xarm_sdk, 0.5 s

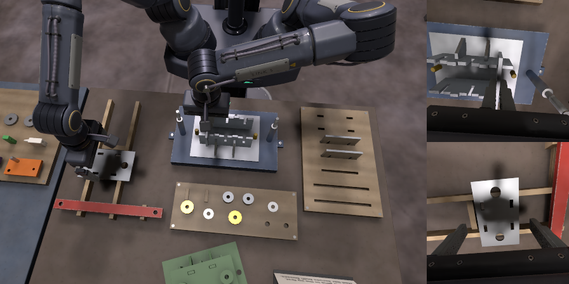R 517 -335 68, 0 0 -100, 100 0 0, 108. L 396 -50 92, 1 0 -100, 0 -100 0, 6. Base. Camera 765 11 801, -40 -5 -91, -10 100 -2
right.set_servo_cartesian([517.4, -335.0, 68.4, 180.0, -0.2, 90.2])
right.set_gripper_position(835)
left.set_servo_cartesian([395.9, -50.3, 92.4, -180.0, -0.4, 0.1])
left.set_gripper_position(44)
base.move(0.0, 0.0, 0.0)

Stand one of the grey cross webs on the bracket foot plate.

right.set_servo_cartesian([517.4, -335.2, 68.4, 180.0, -0.2, 90.2])
left.set_servo_cartesian([395.9, -50.5, 72.9, -180.0, -0.5, 0.1])
left.set_gripper_position(1)
base.move(0.0, 0.1, 0.0)
